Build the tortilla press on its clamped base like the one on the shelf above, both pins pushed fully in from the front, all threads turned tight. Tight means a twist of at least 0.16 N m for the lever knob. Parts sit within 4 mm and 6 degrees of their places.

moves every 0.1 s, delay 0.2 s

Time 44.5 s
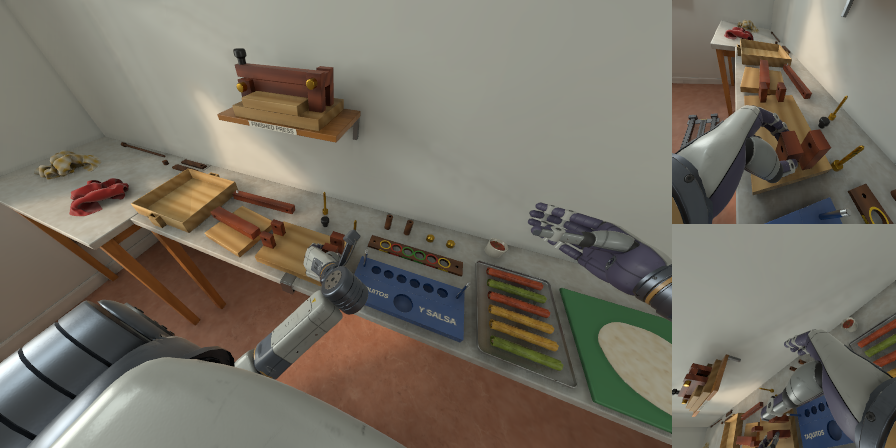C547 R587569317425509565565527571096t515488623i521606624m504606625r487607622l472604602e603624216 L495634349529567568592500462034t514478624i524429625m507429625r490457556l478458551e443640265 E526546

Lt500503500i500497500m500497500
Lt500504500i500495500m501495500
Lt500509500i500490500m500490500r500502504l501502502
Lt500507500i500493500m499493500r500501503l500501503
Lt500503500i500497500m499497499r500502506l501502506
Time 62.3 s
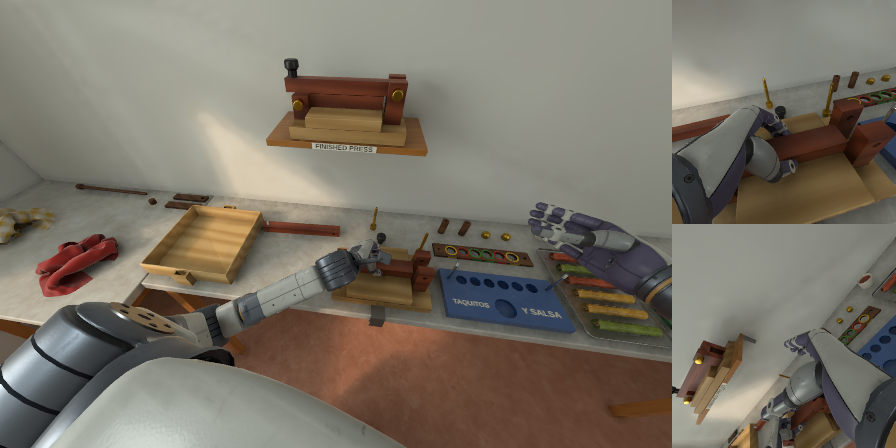C547 R587569317425509565565527571096t515488623i521606624m504606625r487607622l472604602e603624216 L531641343554584506493511401034t514479624i523430625m506430625r490457556l478458551e427630292 E526546

Lt500501500i500499500m500499500
Lt500503500i500497500m500497500
Lt500504500i499495500m500495500
Lt500511499i500487499m500487499r500502503l501502502
Lt501509500i500491500m500491500r501503504l500501503
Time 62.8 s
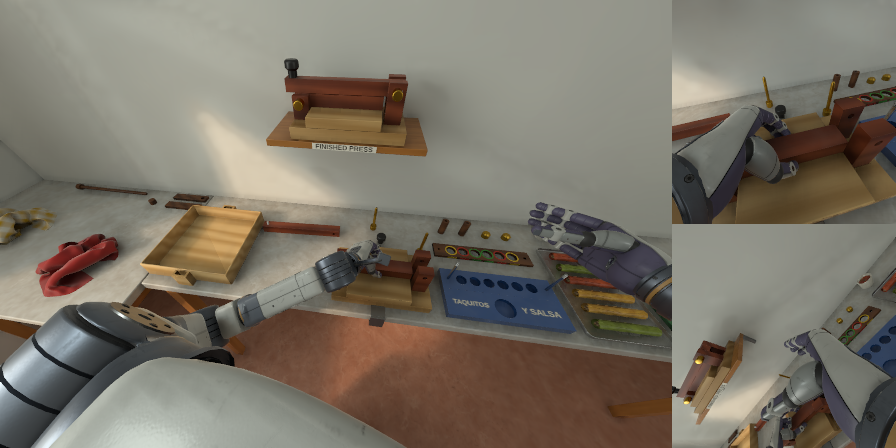C547 R587569317425509565565527571096t515488623i521606624m504606625r487607622l472604602e603624216 L531641343554584506493511401040t514482625i523427625m506427626r490457556l478458551e426630292 E526546

Lt501504500i501496500r500502506l501502505
Ll500501504
Lm500501500r500500502l500500502
Lt500499500r500500502l500500502
Lr500500502l501500503
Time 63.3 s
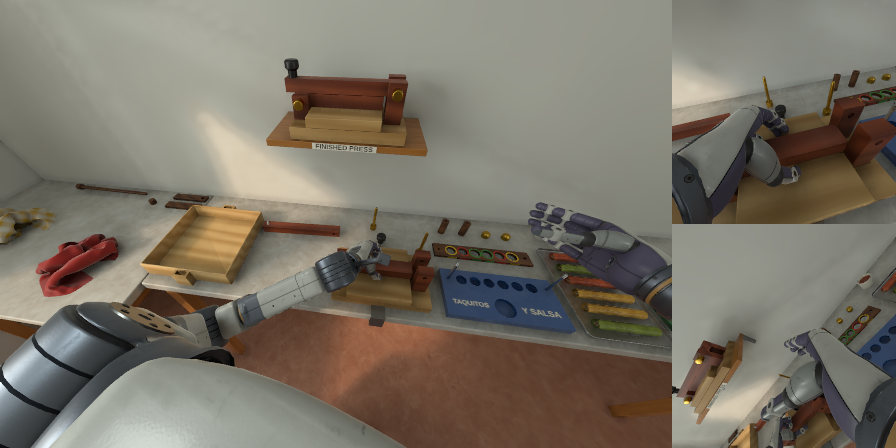C547 R587569317425509565565527571096t515488623i521606624m504606625r487607622l472604602e603624216 L530641343554584506493511401057t515489624i524418625m506418626r490460563l478460557e426630292 E526546

Lr500500502l501500503
Lr500500502l501500503
Ll500501503
Ll500501502
L500501501
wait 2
L500495500
L499487500l501500500
L497475500l501500499e501495511
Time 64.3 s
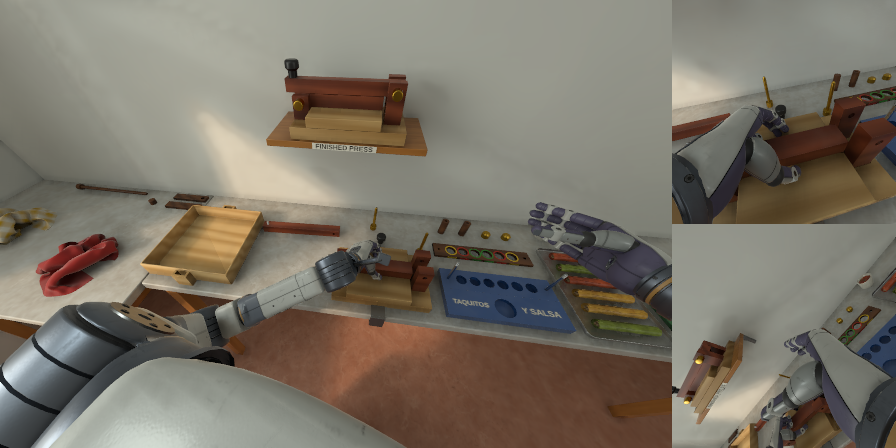C547 R587569317425509565565527571096t515488623i521606624m504606625r487607622l472604602e603624216 L530641343554584506493511401056t515489624i524418625m506418626r490460566l479462561e426630292 E526546

L496468500l500500499e502493514
L496471499e503494513
L498479499l500500499
L499490500
hold
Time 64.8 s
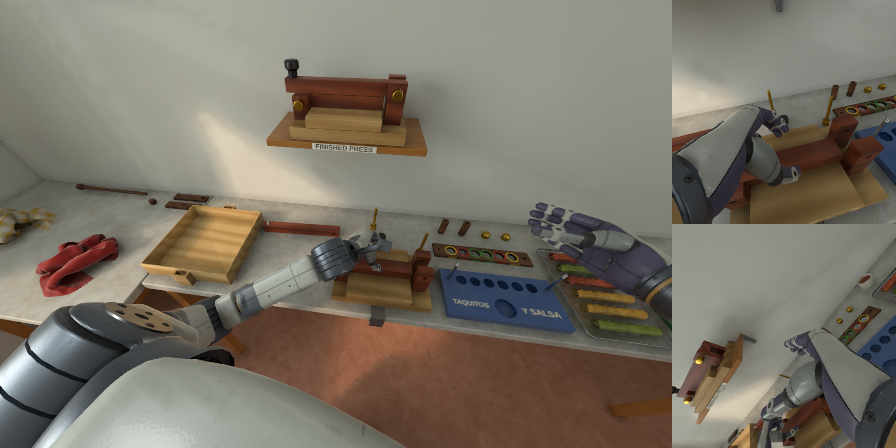C547 R587569317425509565565527571096t515488623i521606624m504606625r487607622l472604602e603624216 L529629343554584506493511401056t515489624i524418625m506418626r490460566l479461560e428628297 E526546

L500500500
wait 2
Li500499500
Lt500505501i498493501m499511496
Lt500513501i495485501m499530479
Lt500519499i494482499m500535461
Lt500517498i494485497m500523458
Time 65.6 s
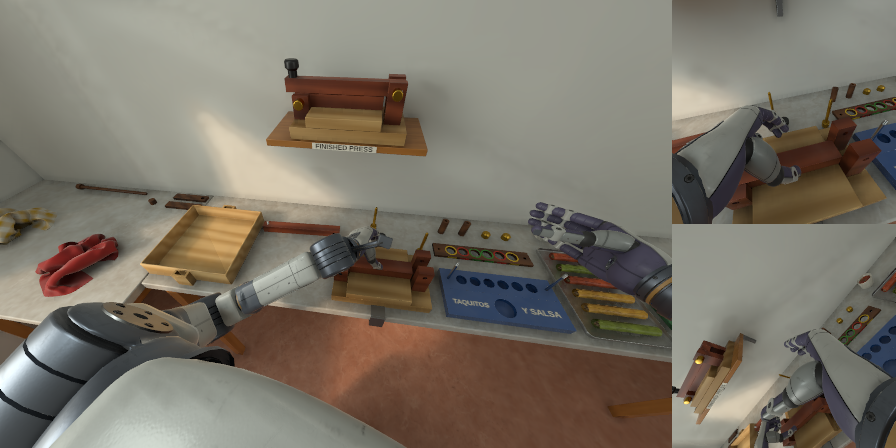C547 R587569317425509565565527571096t515488623i521606624m504606625r487607622l472604602e603624216 L529627343554584506493511401058t515492625i522412626m506426622r490460566l479462560e428627298 E526546

Lm501508476
Li498497499m501503491
Lm500500495
hold
L500499504499500499500t500484502i500511502
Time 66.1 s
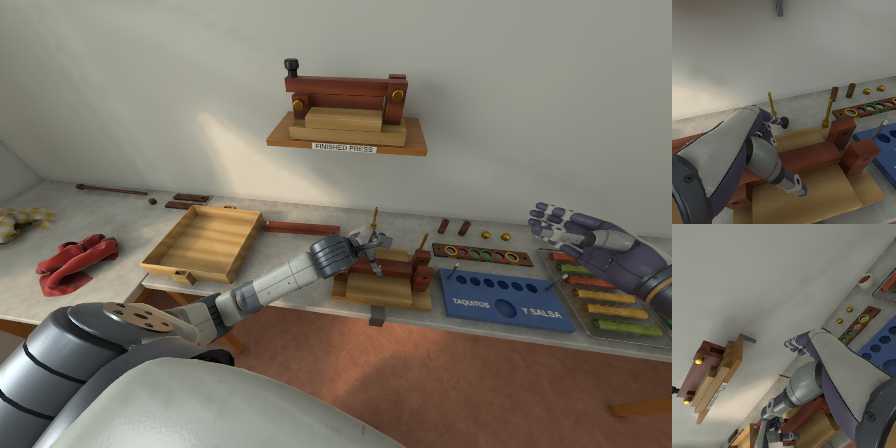C547 R587569317425509565565527571096t515488623i521606624m504606625r487607622l472604602e603624216 L529627343554584506493511401071t515512623i515394624m506457578r490460566l479462560e428627298 E526546

L499498510
L499497523498501498500t500487500i500513500
L498496537498502496500t500492499i500511499
L498498550497502494500t500490500i500511500
L497505556496502494500t500487500i500513500
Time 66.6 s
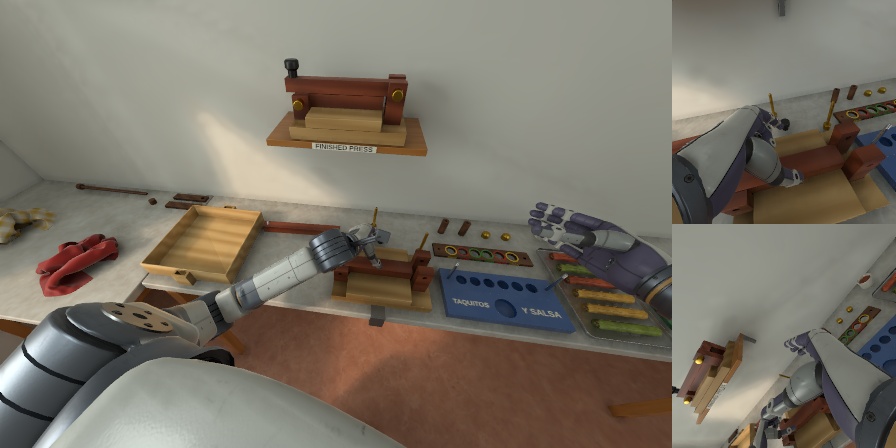C547 R587569317425509565565527571096t515488623i521606624m504606625r487607622l472604602e603624216 L529627347555583504493510401050t515496625i515407626m506456574r490460566l479462560e428626299 E526546

L498512558496502494500i500509500m500500499l500499499e499486519
L498517557496502494500t500499500i500503500m501500500l500499500
L497523555497502494500t500499500i500502500
L497528553497502494500t501491499i501511499m500500499r500500499l500500499
L498532549497502495500t500498500i500502500m499500500r500499500l500501500
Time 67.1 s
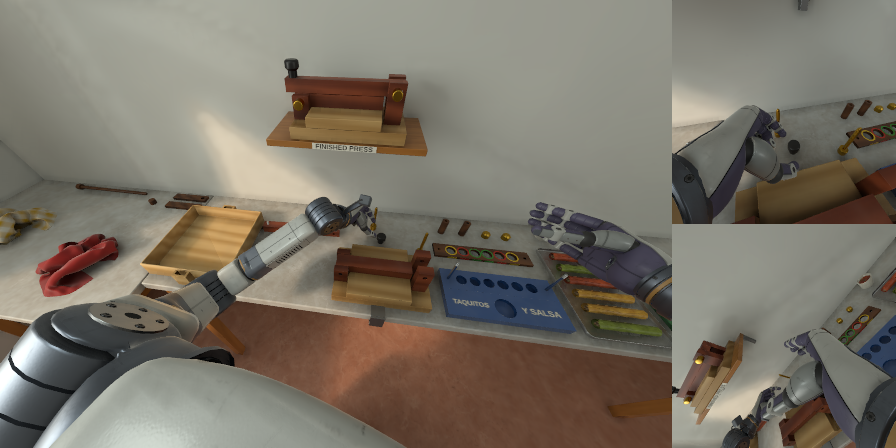C547 R587569317425509565565527571096t515488623i521606624m504606625r487607622l472604602e603624216 L528630373563577496489504401028t515483625i515423625m506456574r490460566l479461559e427620309 E526546

L499534544497502496500t500491499i500508499m500500499r500500499l500500499
L499531534498501497500t499503500i499495500m500500501r500500501l500500501
L499523524499501497500
L500514513
hold
